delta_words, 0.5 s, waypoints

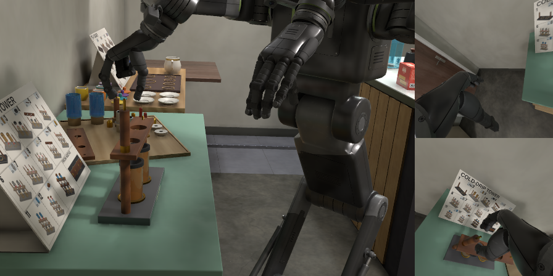R -166 222 951, 0 100 0, -98 0 21, 39, tips 15 20 124, 23 74 126, 7 75 125, -10 40 61, -21 40 55. L 122 183 752, 0 100 0, 69 0 72, 96, tips 15 12 123, 21 -106 124, 4 -106 125, -13 -107 122, -28 -104 102. Base. Camera 528, 1 31 95, 100 -4 0

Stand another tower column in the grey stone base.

R left 6 up 15 away 27 cw 1 close 1t501500500i500500500m500498500r500500503l501499503 L down 1 tipaway 0 B500500500
